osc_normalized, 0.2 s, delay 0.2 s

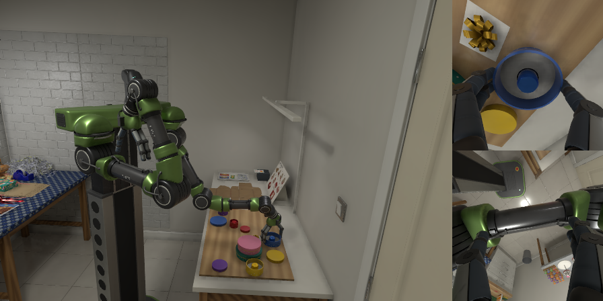R 271 -205 1459, 0 0 -100, 100 0 0, 126, tips 0 -75 146, 12 74 147, -12 74 147. L 583 507 842, 1 0 -100, 56 83 0, 99, tips 0 59 146, 12 -57 147, -12 -56 147. Base. Camera 1042 -834 1742, -49 83 -27, 85 52 4

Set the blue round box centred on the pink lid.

[0.000, 0.000, 0.000, 0.000, 0.000, 0.000, -1.00, 0.000, 0.000, 0.000, 0.000, 0.000, 0.000, 0.000, 0.000, 0.000, -0.004, -0.013, 0.081, -0.002, 0.003, 0.014, -0.30, 0.000, 0.000, 0.000, 0.000, 0.000, 0.000, 0.000, 0.000, 0.000, 0.000, 0.000, 0.000]
